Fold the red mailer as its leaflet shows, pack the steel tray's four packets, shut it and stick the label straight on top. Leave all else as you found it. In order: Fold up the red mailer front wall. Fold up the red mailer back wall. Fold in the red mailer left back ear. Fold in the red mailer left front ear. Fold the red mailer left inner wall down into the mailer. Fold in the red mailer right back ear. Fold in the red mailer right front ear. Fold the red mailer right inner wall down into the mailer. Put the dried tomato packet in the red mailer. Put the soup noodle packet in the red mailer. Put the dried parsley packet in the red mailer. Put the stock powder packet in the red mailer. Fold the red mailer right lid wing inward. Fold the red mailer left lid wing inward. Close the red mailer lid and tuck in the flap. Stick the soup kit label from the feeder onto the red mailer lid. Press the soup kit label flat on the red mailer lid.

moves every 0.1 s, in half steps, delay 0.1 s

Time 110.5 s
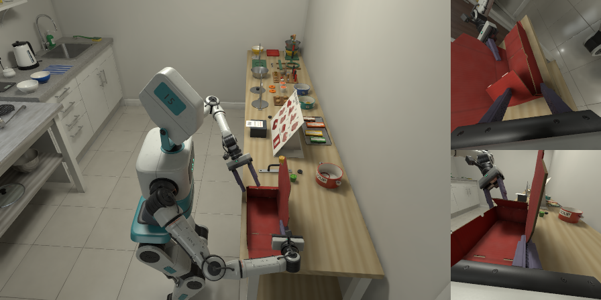C537 R569778473505531595600502494002e491752401 L537773522538575445420556522070e487707628

L493514503546502521507
L492516504538504512500
L491518506533506509515
L489516509531510512500
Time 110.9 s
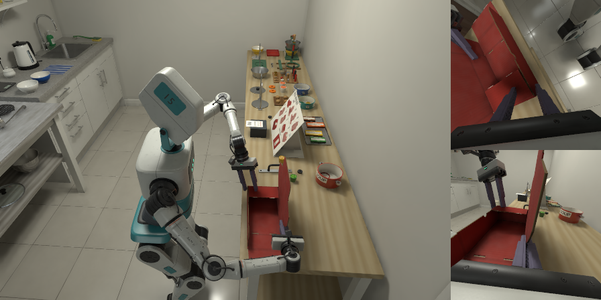C537 R569778473504531595600502495003e491752401 L536775522525594477416533543051e504693608

L492516514527528514510
L505512521516556512500
L511510523510578510486
L518508523509588509500e501516506
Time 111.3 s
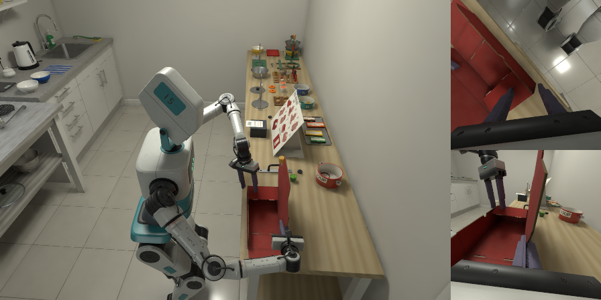C537 R568778473504531595600502495002e491752401 L536775525514598487431520570055e506693605

L524504515510596507488
L533502506512604504500
L527508497512584504500
L517518487510540503500
